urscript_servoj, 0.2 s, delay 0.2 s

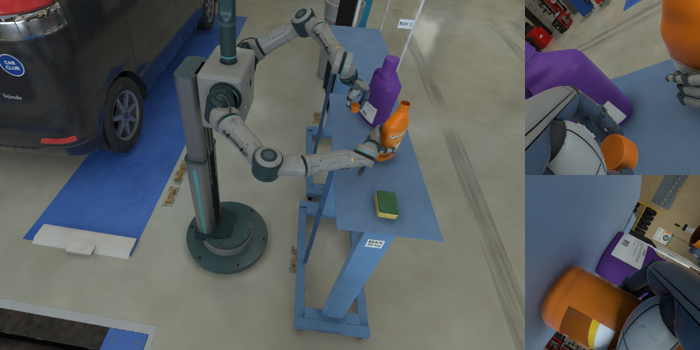R joints 79 48 98 77 142 44 12, 707 -95 1066, 86 43 -27, -45 89 -2, 56, tips 15 14 122, 21 84 123, 4 86 123, -12 86 119, -29 101 98. L joints 125 14 73 86 -53 -116 141, 563 1 1147, 1 0 -100, -80 -59 -1, 32, tips 14 -20 122, 24 -67 123, 5 -68 123, -8 -28 64, -17 -31 57. Torso joints 832. Camera 373 -1104 1845, -10 68 -73, 98 19 4
servoj([1.3752, 0.8382, 1.7153, 1.3399, 2.4837, 0.7632, 0.2044]) # right
rq_move(102) # right
set_thumb([0.015, 0.014, 0.122]) # right
set_index([0.021, 0.084, 0.123]) # right
set_middle([0.004, 0.086, 0.123]) # right
set_ring([-0.012, 0.086, 0.119]) # right
set_little([-0.029, 0.101, 0.098]) # right
servoj([2.1868, 0.2373, 1.2772, 1.5042, -0.9337, -2.0194, 2.4621]) # left
rq_move(167) # left
set_thumb([0.014, -0.020, 0.122]) # left
set_index([0.024, -0.067, 0.123]) # left
set_middle([0.005, -0.068, 0.123]) # left
set_ring([-0.008, -0.028, 0.064]) # left
set_little([-0.017, -0.031, 0.057]) # left
set_torso([0.832])

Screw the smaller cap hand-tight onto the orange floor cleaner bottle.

servoj([1.3780, 0.9296, 1.6813, 1.5862, 2.4811, 0.5872, 0.3360]) # right
rq_move(143) # right
set_thumb([0.018, 0.050, 0.111]) # right
set_index([0.020, 0.060, 0.121]) # right
set_middle([0.004, 0.073, 0.121]) # right
set_ring([-0.012, 0.080, 0.119]) # right
set_little([-0.029, 0.102, 0.098]) # right
servoj([2.3574, 0.0934, 1.1554, 1.2830, -0.5655, -2.2227, 2.6612]) # left
rq_move(208) # left
set_thumb([0.016, -0.042, 0.116]) # left
set_index([0.022, -0.057, 0.121]) # left
set_middle([0.005, -0.054, 0.118]) # left
set_ring([-0.008, -0.028, 0.063]) # left
set_little([-0.017, -0.031, 0.058]) # left
